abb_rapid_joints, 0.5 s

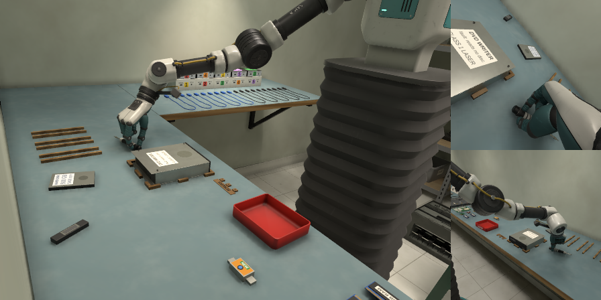R joints 31 32 42 54 -50 -47, 515 -509 817, 0 0 -100, 98 19 0, 5, tips 17 34 124, 15 62 126, 7 45 63, -10 42 56, -22 41 51. Torso joints 456. Base. Camera 978 338 1226, -66 -64 -40, -72 68 9
MoveAbsJ [31.4,32.4,41.8,54.0,-50.4,-46.9], vmax, fine, tool0;
g_MoveTo 5.0;
Set_thumb [16.5,33.6,124.4];
Set_index [15.5,62.3,125.5];
Set_middle [6.6,45.0,63.2];
Set_ring [-9.7,42.4,56.5];
Set_little [-21.7,41.1,51.0];
Set_torso [456.4];
Set_base [0.0,0.0,0.0];

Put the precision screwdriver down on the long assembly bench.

MoveAbsJ [31.5,32.4,41.5,54.1,-50.4,-47.1], vmax, fine, tool0;
g_MoveTo 16.7;
Set_thumb [15.9,24.2,124.4];
Set_index [15.5,69.6,125.6];
Set_middle [6.6,44.2,69.0];
Set_ring [-9.7,41.2,62.2];
Set_little [-21.2,39.6,55.8];
Set_base [0.0,-0.2,0.0];
